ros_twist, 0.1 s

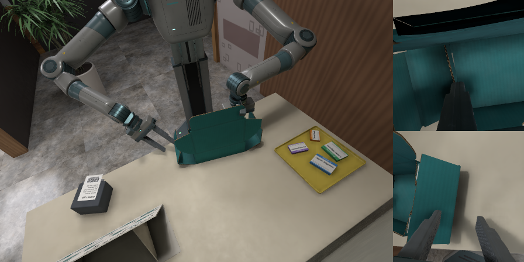R 523 -229 60, 25 58 -77, 1 -80 -60, 60. L 548 109 76, 0 0 -100, 1 -100 0, 0. Base. Camera 1138 -107 790, -67 3 -74, 20 97 -14

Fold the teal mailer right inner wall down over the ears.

right_twist: {linear: {x: 0.002, y: 0.108, z: 0.022}, angular: {x: 0.14, y: 0.02, z: -0.03}}
right_gripper: {position: 0.060}
left_twist: {linear: {x: 0.000, y: 0.000, z: 0.000}, angular: {x: 0.00, y: 0.00, z: 0.00}}
left_gripper: {position: 0.000}
cmd_vel: {linear: {x: 0.000, y: 0.000}, angular: {z: 0.00}}
